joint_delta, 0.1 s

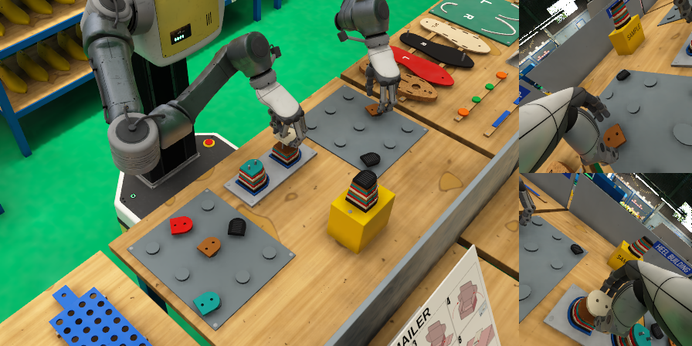R joints 68 46 -67 137 43 -102 97, 542 -70 891, 0 0 -100, 100 -1 0, 42, tips 14 20 134, 26 79 135, 7 78 135, -11 47 60. L joints 74 77 -87 128 49 -47 62, 603 237 853, 0 0 -100, -92 39 0, 58, tips 13 -14 134, 26 -87 136, 7 -88 136, -11 -43 71. Torso joints 603. Base. Camera 1171 -839 1837, -46 49 -74, 73 68 0

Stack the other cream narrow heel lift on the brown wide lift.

R497499497500495501500485t499520496i499490498m500491497r500499500 Lt500500500i500500500m500500500r500500499 B500500500
